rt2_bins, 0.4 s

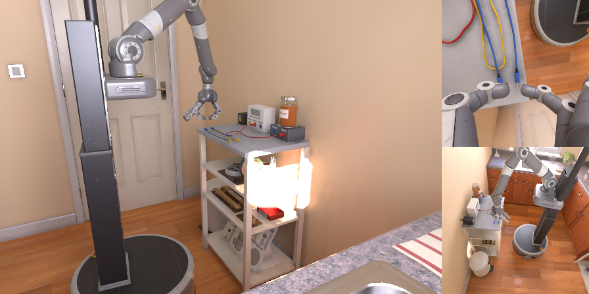R 487 279 928, -4 0 -100, -99 9 4, 17, tips 0 -21 158, 30 123 159, 0 19 160, -30 124 157. Base. Camera -11 -1358 1292, 32 90 -30, 94 -34 -1

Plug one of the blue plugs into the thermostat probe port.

0 150 128 107 128 128 208 225 128 128 128 128 128 128 128 128 128 128 128 128 128 128 128
